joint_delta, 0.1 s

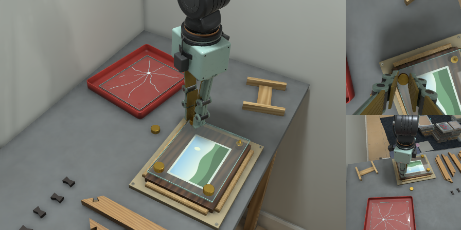R joints 16 46 102 0 32 -78, 784 -222 79, 0 0 -100, -89 46 0, 24. Torso joints 168. Camera 456 507 808, 35 -65 -68, -87 -49 2

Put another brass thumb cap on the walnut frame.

R500501500501500708476
